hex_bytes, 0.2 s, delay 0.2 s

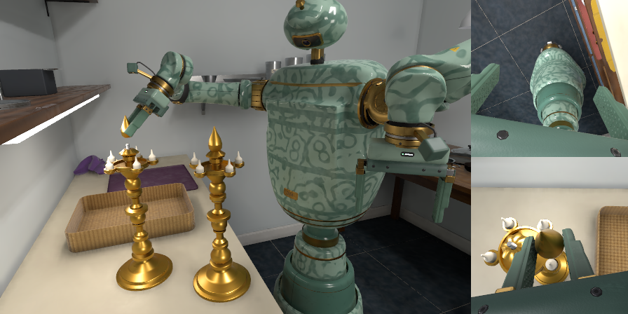R -280 136 733, -58 71 -39, -57 -1 82, 31. L 274 239 459, 1 100 1, -93 0 36, 110. Base. Camera 523, -1 28 96, 100 3 0

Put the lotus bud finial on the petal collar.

81A7668368228077EFFF3800800800800800800000800800800
